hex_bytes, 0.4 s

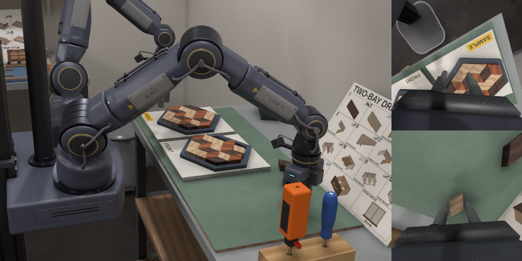R 277 668 1147, 0 100 0, 67 0 74, 40. L -93 594 1699, 0 100 0, 27 0 96, 46. Base. Camera 707, 1 38 92, 100 -3 0

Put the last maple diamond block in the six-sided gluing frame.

800800800800800800BFD800800800800800800944800800800
